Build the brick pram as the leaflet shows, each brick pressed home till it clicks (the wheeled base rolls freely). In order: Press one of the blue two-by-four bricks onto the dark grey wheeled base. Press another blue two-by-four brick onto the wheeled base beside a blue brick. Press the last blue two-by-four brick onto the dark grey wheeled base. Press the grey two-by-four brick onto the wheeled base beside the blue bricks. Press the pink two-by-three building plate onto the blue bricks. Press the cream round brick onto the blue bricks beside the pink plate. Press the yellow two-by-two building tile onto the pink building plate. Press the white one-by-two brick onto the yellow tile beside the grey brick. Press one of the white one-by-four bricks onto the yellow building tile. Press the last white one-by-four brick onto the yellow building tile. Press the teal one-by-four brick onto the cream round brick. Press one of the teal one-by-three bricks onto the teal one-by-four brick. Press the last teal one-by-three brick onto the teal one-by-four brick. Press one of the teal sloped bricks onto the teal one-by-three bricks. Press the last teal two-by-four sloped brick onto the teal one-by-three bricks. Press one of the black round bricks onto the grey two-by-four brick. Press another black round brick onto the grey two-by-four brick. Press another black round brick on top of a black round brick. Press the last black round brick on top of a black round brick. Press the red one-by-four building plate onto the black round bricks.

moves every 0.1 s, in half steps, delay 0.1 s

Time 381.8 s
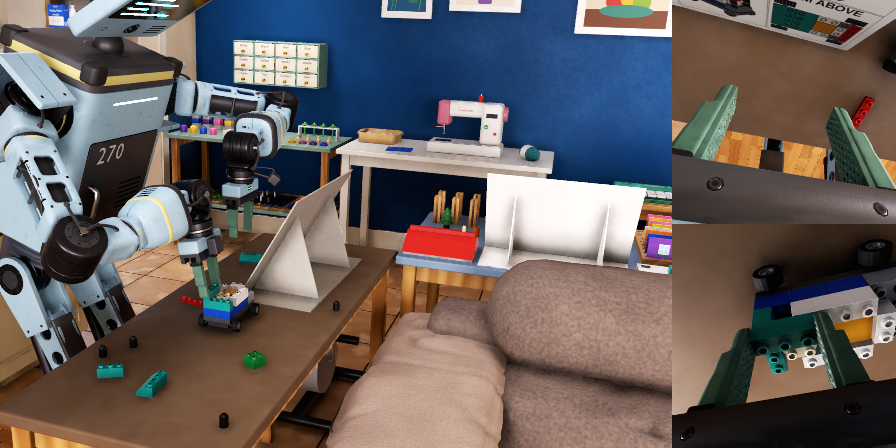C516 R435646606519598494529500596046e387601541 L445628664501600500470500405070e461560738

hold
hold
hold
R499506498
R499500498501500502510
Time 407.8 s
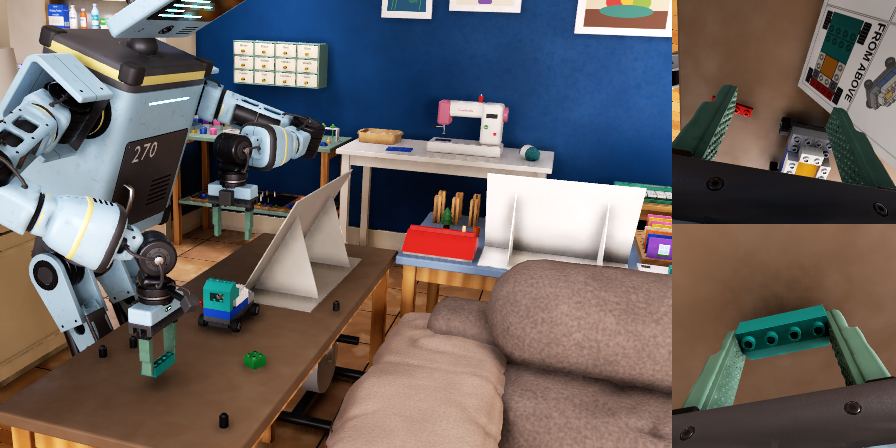C516 R424655543500600500462500407062e360566518 L441628654500600500596500470070e479575721

R519472559500538500500
R519472559500538500500
R519472559500538500500
R519472559502538499500
R516472558502538499500
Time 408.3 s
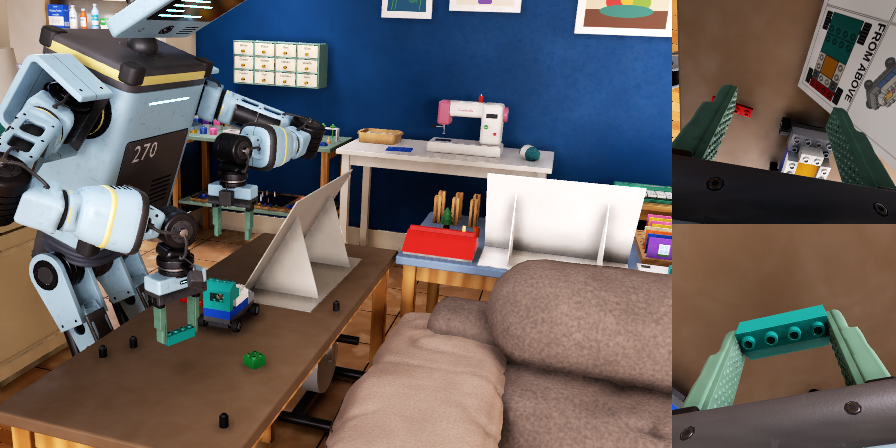C516 R429648558500600500434500425062e366570519 L441628654500600500596500470070e479575721

R516472558500538500500
R519472559500538500500
R519474559501538502500e550516514
R519472559500538500500e553514515
R518472557500538500500
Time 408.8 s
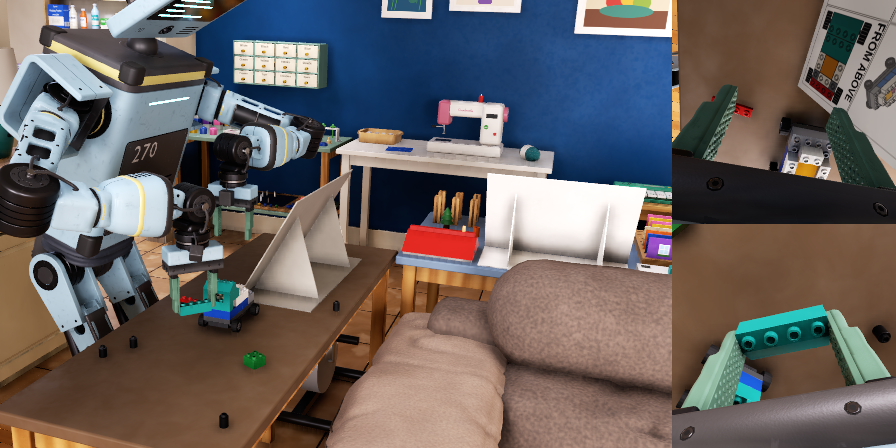C516 R434640574500600500412500453062e378574522 L441628654500600500596500470070e479575721

R518472557500538500500
R519472559502538499500
R519474559502538499500
R518472557500538500500
R518472557501538502500
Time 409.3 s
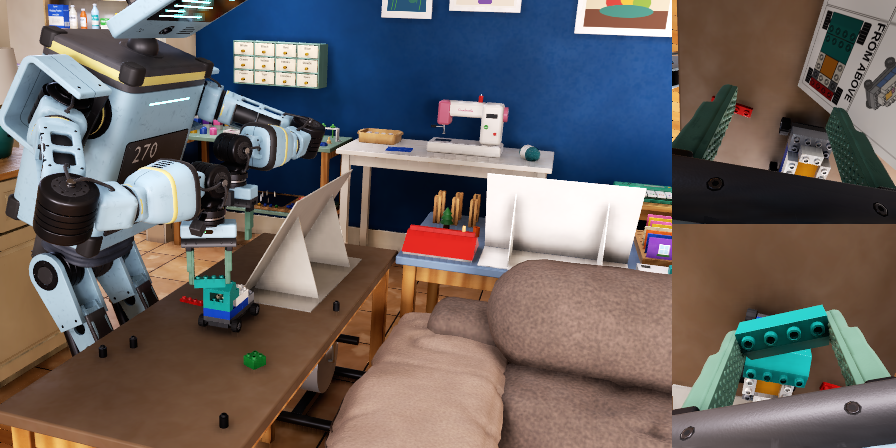C516 R439633590501600500401501487062e392579528 L441628654500600500596500470070e480576721

R519474559501538502500
R519484559500538500500
R517498555500536500500
R511522536500526500500
R505538515499514498500
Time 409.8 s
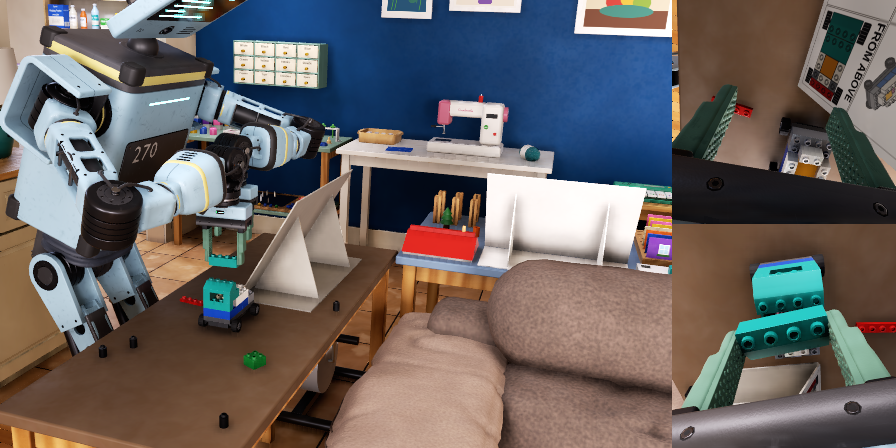C516 R444627606500600500403500523062e407585539 L441628654500600500596500470070e480576721

R499530504 L499500498
R501510502502502499500
R500500500
hold
R500502500
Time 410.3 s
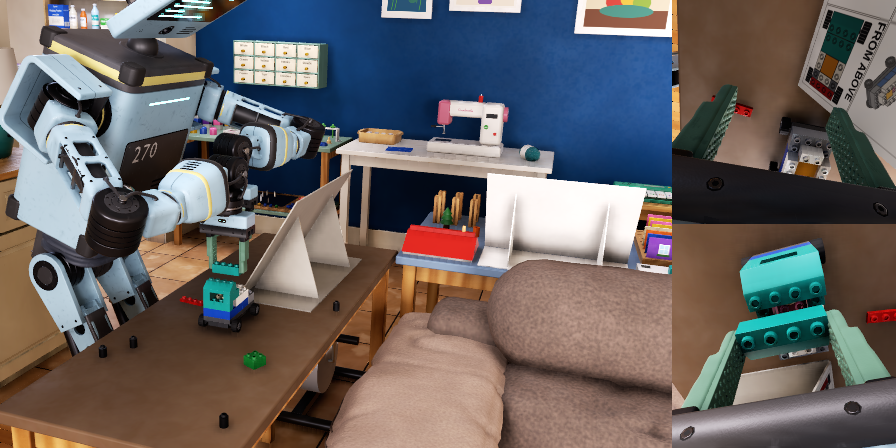C516 R444633608500600500404500530062e407588541 L441628654500600500596500470070e480576720

R496518501500498500500
R492534502
R492534500
R496524499
R500516500
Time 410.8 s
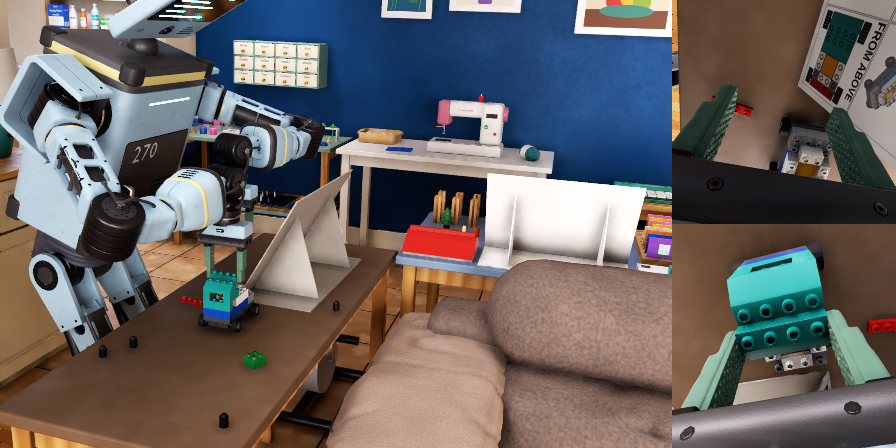C516 R443639609500600500404500529062e405590541 L441628654500600500596500470070e479576720

R500512500
R498512501
R498518501
R498520501
hold
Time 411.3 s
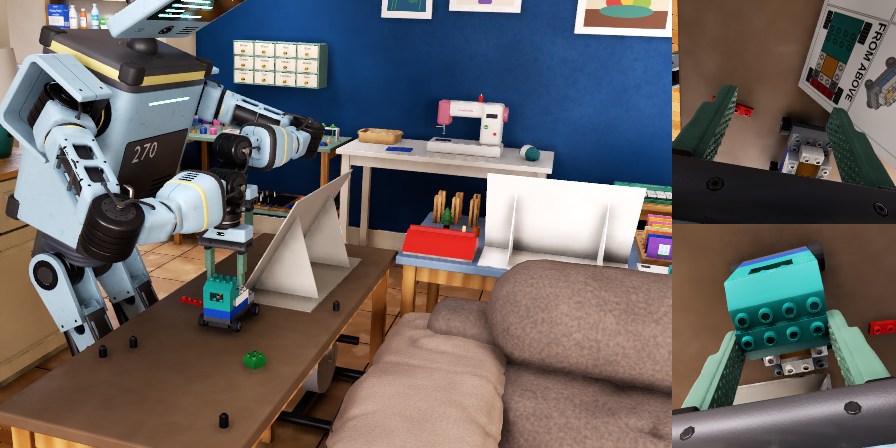C516 R443640609499600501404499529062e404591542 L441628654500600500596500470070e479576720

hold
hold
R497510497
R497502497
R497496499
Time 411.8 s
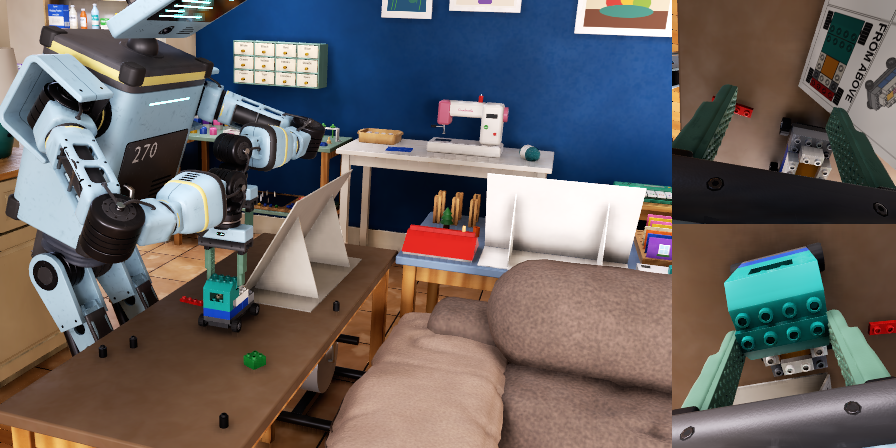C516 R443640609499600501404499529062e405591542 L441628654500600500596500470070e479576720

R500494500
R500494500
hold
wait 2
R500502500
R500504500498498501500
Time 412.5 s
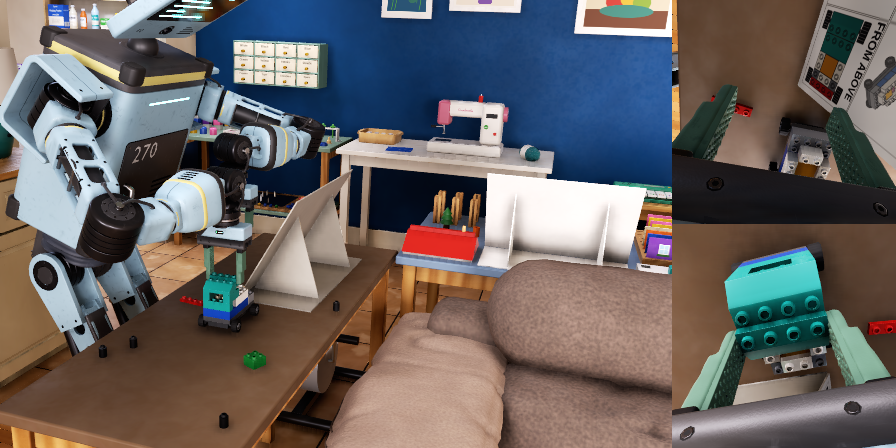C516 R443639609500600500404500529062e404591541 L441628654500600500596500470070e480576720

R500506500e504496499
R500508500500500500500
R499512498
R499516498
R500514500
